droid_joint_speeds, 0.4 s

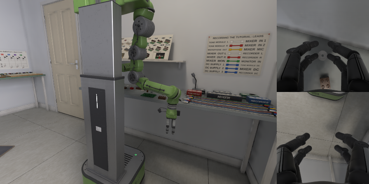R joints 101 -16 1 99 149 100 36, 36 -435 660, 0 0 -100, 98 22 0, 60, tips 18 -38 147, 18 38 147, -18 38 147, -18 -38 147. L joints -20 -1 45 52 134 70 -69, 674 87 871, 68 17 -71, 25 -97 1, 19, tips 19 18 147, 18 -18 146, -18 -19 147, -18 19 147. Torso joints 730. Base. Camera -764 -577 1107, 87 42 -24, 44 -90 2

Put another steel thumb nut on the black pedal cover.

[0.00, 0.00, 0.00, 0.00, 0.00, 0.00, 0.00, 0.52, 0.000, 0.000, 0.000, 0.000, 0.000, 0.000, 0.000, 0.000, 0.000, 0.000, 0.000, 0.000, 0.21, -0.34, 0.27, 0.24, 0.00, 0.36, -0.21, 0.84, 0.000, 0.000, 0.000, 0.000, 0.000, 0.000, 0.000, 0.003, -0.001, 0.000, -0.003, -0.001, 0.000, 0.000, 0.000, 0.000]
